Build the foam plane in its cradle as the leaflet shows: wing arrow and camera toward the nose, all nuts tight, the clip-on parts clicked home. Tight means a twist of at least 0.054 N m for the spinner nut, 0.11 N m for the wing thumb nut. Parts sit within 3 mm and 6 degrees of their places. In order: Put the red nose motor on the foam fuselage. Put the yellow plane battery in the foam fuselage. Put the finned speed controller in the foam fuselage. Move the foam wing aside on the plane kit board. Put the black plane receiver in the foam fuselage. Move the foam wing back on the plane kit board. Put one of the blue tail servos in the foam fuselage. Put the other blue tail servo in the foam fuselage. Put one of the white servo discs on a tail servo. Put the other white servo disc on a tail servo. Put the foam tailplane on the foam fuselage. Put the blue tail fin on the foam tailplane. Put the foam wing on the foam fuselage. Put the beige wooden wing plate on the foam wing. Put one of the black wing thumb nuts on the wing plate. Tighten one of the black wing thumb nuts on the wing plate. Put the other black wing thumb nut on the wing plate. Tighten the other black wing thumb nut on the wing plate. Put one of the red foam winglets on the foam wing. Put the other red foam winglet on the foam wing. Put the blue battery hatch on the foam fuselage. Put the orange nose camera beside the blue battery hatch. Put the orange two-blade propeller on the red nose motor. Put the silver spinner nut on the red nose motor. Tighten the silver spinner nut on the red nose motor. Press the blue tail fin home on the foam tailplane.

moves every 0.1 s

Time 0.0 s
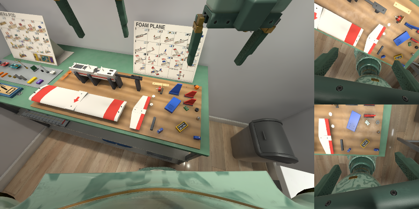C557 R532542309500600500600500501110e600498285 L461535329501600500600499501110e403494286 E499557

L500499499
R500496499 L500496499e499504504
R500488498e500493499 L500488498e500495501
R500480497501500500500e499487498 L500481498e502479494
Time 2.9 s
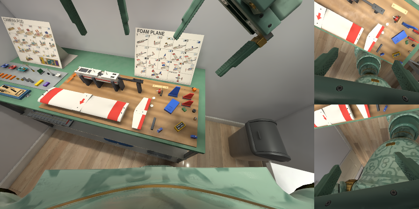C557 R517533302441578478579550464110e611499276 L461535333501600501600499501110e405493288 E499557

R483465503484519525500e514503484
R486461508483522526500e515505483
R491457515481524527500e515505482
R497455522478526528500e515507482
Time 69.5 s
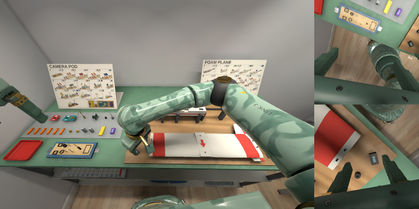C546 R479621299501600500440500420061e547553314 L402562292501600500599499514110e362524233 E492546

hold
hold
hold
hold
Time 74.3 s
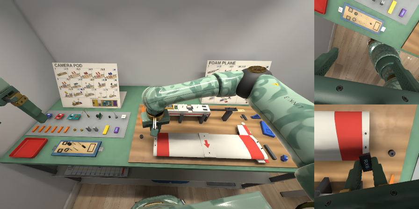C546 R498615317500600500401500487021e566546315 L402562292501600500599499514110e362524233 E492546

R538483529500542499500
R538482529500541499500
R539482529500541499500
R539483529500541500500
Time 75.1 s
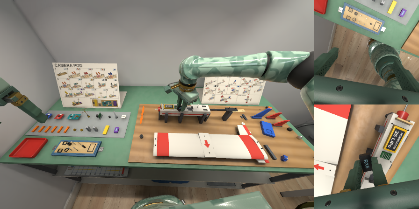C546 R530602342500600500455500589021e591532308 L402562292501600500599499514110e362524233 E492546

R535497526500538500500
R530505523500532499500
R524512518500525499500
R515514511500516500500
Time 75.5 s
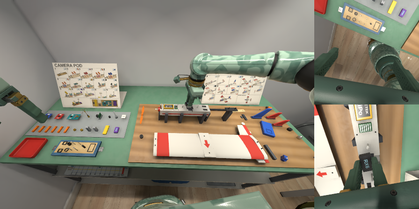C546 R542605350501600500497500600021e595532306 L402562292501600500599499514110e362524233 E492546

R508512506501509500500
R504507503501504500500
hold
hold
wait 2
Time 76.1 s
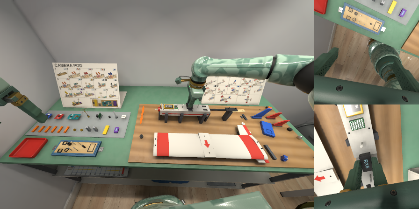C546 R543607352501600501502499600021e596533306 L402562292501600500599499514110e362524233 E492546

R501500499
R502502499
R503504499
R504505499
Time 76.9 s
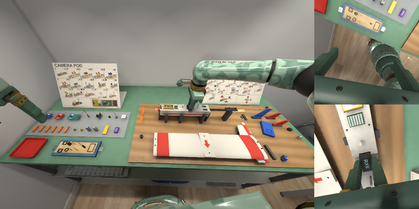C546 R545612351500600500502500600021e597536305 L402562292501600500599499514110e362524234 E492546

R500507500e497500502
R500507500
R500507500
R500507499
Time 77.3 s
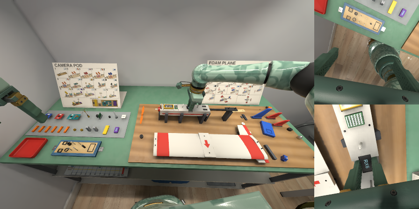C546 R545615352500600500502500600021e596536306 L402562292501600500599499514110e362524233 E492546

R500504499
hold
hold
R500501500499500500529
hold
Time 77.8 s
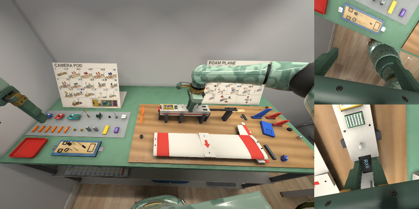C546 R545615352500600500502500600023e596537306 L402562292501600500599499514110e362524234 E492546

hold
hold
R501498499
R500496499
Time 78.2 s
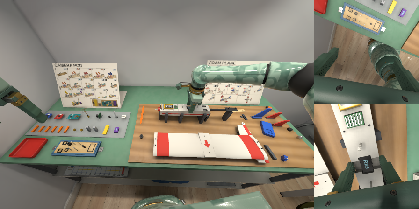C546 R545615351500600500502500600050e596537306 L402562292501600500599499514110e362524233 E492546

R500492499
R500488499
R502485496500496500500
R504486491500489500500
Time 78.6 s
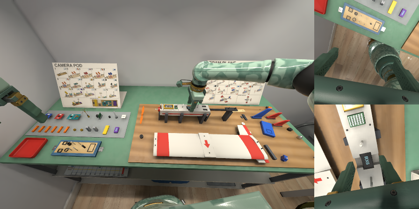C546 R545611351500600500500500600050e597535305 L402562292501600500599499514110e362524233 E492546

R507489484500481500500
R510493477500473500500
R512497472500466500500
R513501469500462499500
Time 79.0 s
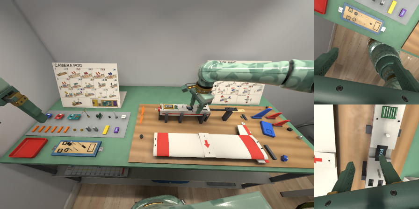C546 R549608342500600500463500593050e605535300 L402562292501600500599499514110e362524233 E492546

R513505468500461499500
R513509467500460500500
R514514467500460500500e519509481
R514518467500460500500
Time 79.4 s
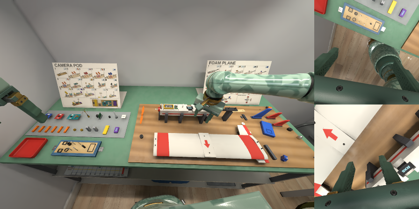C546 R555612328500600500418500557050e614539292 L402562292501600500599499514110e362524233 E492546

R512520470500463500500
R511519473500467500500
R509515479500474499500
R506510485500482499500
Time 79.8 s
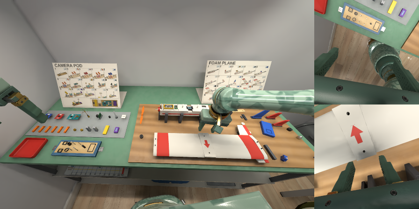C546 R559620317501600500401501512050e620544285 L402563292501600500599499514110e362524234 E492546

R503505491499490500500
R501502496
hold
hold
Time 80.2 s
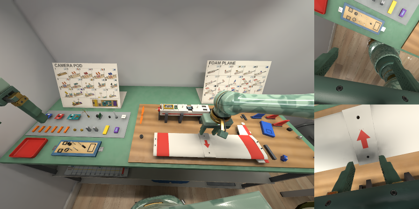C546 R560621315501600499400501503050e621544283 L402563292501600500599499514110e362524233 E492546

hold
R499502500501500500509
R498505500
R498509499500500500500
R498513499
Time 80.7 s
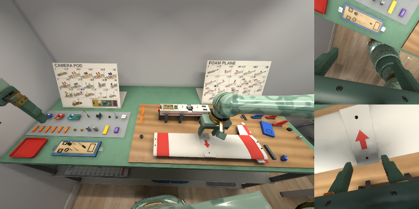C546 R559623315501600500400501503059e620545284 L402563292501600500599499514110e362524234 E492546

R499516499
R500516500
R500510500
hold
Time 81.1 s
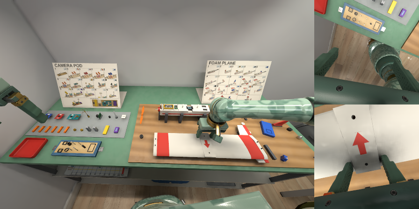C546 R559629315501600500400501503059e619548285 L402563292501600500599499514110e362524233 E492546

R500500500
hold
R500500500500500500497
R500500500500500500496
hold
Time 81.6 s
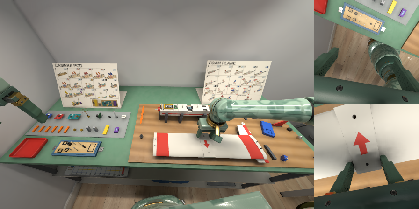C546 R559629315501600500400501503055e619548285 L402563292501600500599499514110e362524234 E492546

R500500499500500500497
hold
R500500500500500500497
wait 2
R501500499500500500496
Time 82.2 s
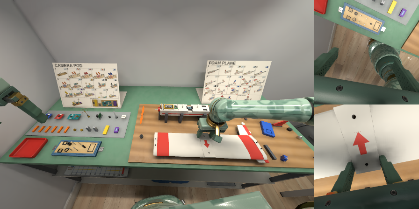C546 R559629315501600500400501503051e619548286 L402563292501600500599499514110e362524234 E492546

R500500499500500500508
hold
R500500500
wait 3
R500498500
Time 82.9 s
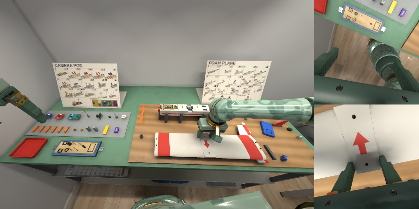C546 R559629315501600500400501503051e619548285 L402563292501600500599499514110e362524234 E492546

R500496500
R499494501
R496493502
R492493504
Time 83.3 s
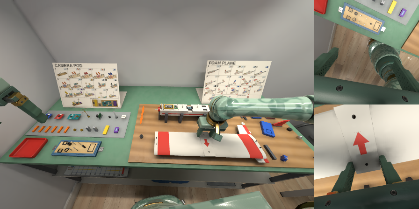C546 R558627316501600500400501503050e619547286 L402563292501600500599499514110e362524234 E492546

R487493505
R482492504
R478492503e484495518
R475493502
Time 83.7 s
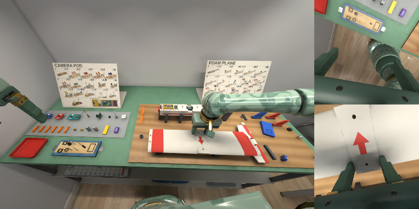C546 R550624318501600500400501503050e614546292 L402562292501600500599499514110e362524234 E492546

R474495501
R474497500
R475498499
R478499498
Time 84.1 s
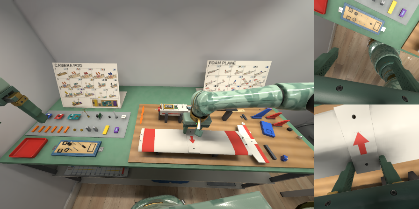C546 R539623318501600500400501503050e606545299 L402562292501600500599499514110e362524234 E492546

R481500496
R486500495
R491500495
R496500497500500500508
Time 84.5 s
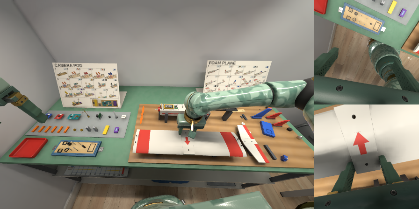C546 R534623316501600500400501503050e601546303 L402562292501600500599499514110e362524234 E492546

hold
hold
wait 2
R500503499
R501508499499499500500
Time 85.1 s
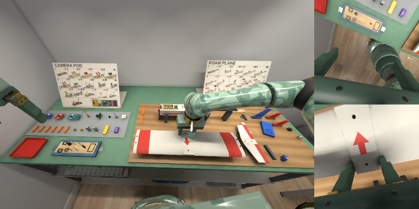C546 R534624316501600500400501503050e601546303 L402562292501600500599499514110e362524234 E492546

R501511499
R500512500499500500500
R499511500
R500509499
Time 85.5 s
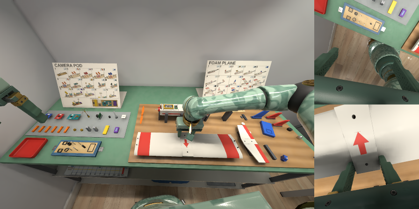C546 R534629316501600498400501503049e600549303 L402562292501600500599499514110e362524233 E492546

hold
R501502500
hold
hold
R501502500500500499511
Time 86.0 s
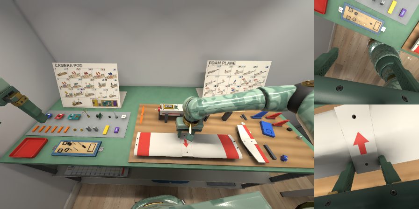C546 R534629316501600498400501503050e600550303 L402562292501600500599499514110e362524234 E492546

hold
hold
hold
R501500499
R501498499
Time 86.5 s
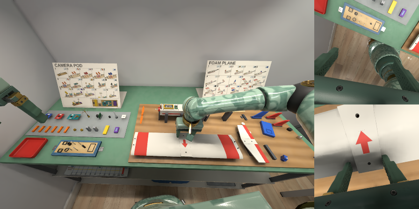C546 R534630316501600498400501503061e600550303 L402562292501600500599499514110e362524234 E492546

R501493500
R502488500500501500500
R506484502500506500500
R514484504500512500500
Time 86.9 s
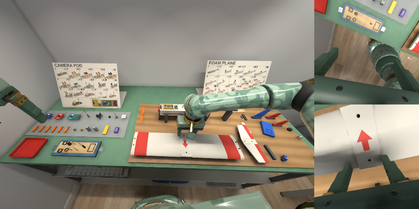C546 R535625316502600498400502506061e601547302 L402562292501600500599499514110e362524234 E492546

R523485507501520500500
R533487509501529499500
R540488511500535499500
R544490512500539500500
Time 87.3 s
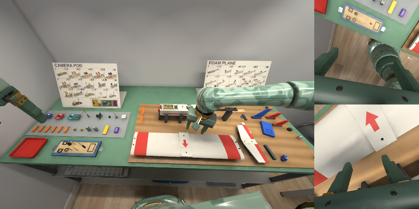C546 R548619320502600499410502544061e611543295 L402562292501600500599499514110e362524233 E492546

R545491512501540500500
R545490512501540500500
R545490512500541500500
R546490513500541500500e516494476
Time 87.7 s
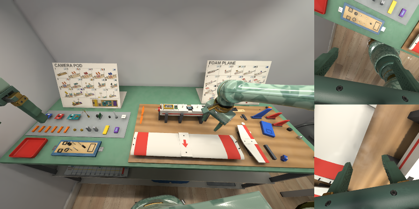C546 R567615325500600500451501587061e622541282 L402562292501600500599499514110e362524234 E492546

R546491513500540499500e514494478
R546491512500540499500
R542491511500538500500
R537492511501533500500
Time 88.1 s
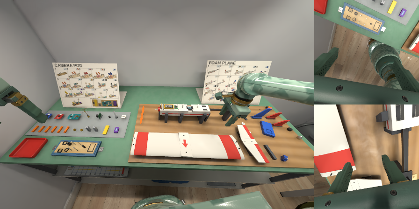C546 R586612330500600500508500600061e627539273 L402562292501600500599499514110e362524233 E492546

R530494509500526499500
R520495505500518500500
R511497503500510500500
R505499501
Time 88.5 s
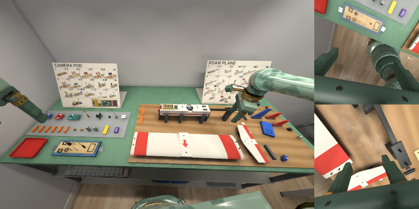C546 R595610333500600500536500593061e628539270 L402562292501600500599499514110e362524233 E492546

hold
hold
hold
hold
B500499496
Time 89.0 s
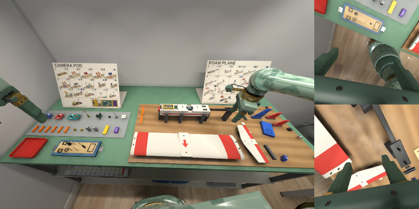C546 R596610333500600500536500593061e628539271 L402562292501600500599499514110e362524233 E492546

B500494483
B500488466
B501483451
B501479440
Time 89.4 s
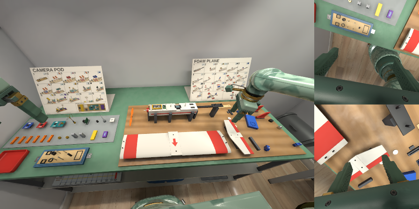C546 R596610333500600500536500593061e626539273 L402562292501600500599499514110e360524230 E492546

B500477434
B500477434
B500479439
B500482449
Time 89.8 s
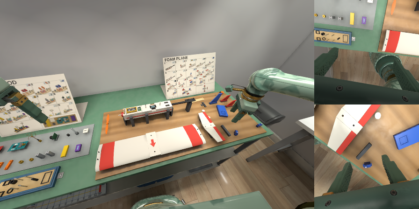C546 R595610333500600500536500593061e626539273 L402562292501600500599499514110e360524231 E492546

B500487464
B501494482
hold
hold
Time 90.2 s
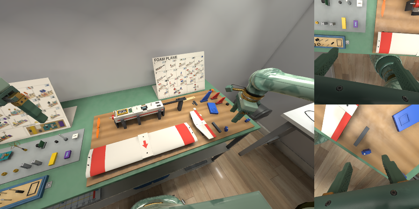C546 R596610333500600500536500593061e629539270 L402563292501600500599499514110e362524234 E492546

hold
hold
hold
hold
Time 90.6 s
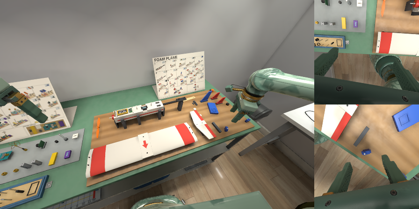C546 R596610333500600500536500593061e628539270 L402562292501600500599499514110e362524234 E492546

R499508499500500500477
R500517498
R501525498
R500529498500501500500
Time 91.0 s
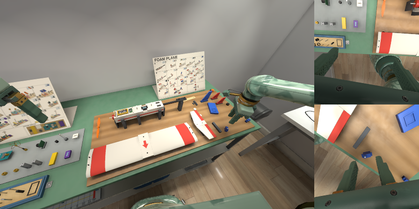C546 R596618332500600499536500593038e628541271 L402562292501600500599499514110e362524234 E492546

R500527498
R500521499
R500511499
hold
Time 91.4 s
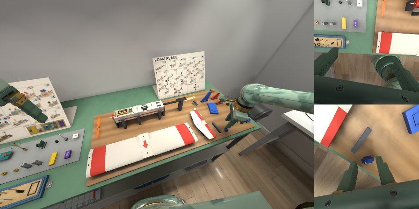C546 R596625332501600499537501593038e627543273 L402562292501600500599499514110e362524233 E492546

hold
hold
R501500499
R502502499
R505503497
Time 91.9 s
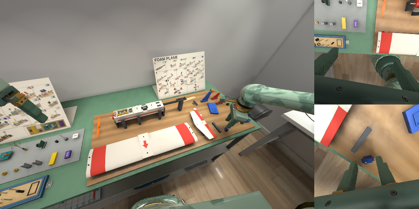C546 R596626332500600499537500593038e627543273 L402562292501600500599499514110e362524234 E492546

R507505496
R507507496
R506509497
R504511499
